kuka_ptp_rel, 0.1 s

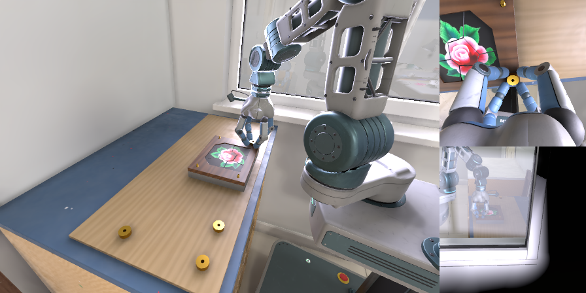R joints -51 88 3 127 -1 50 96, 400 -44 63, 0 0 -100, -67 -74 -1, 28, tips 0 -24 156, 25 0 158, 0 24 157, -24 0 157. Torso joints 528. Base. Camera 216 545 393, 40 -76 -51, -87 -49 4

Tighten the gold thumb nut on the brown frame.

PTP_REL {A1 0.34, A2 -0.35, A3 -0.60, A4 0.57, A5 -0.07, A6 -0.01, A7 -12.54}
GRIP(31.7)
SET_thumb({thumb_x 0.0, thumb_y -1.2, thumb_z 0.5})
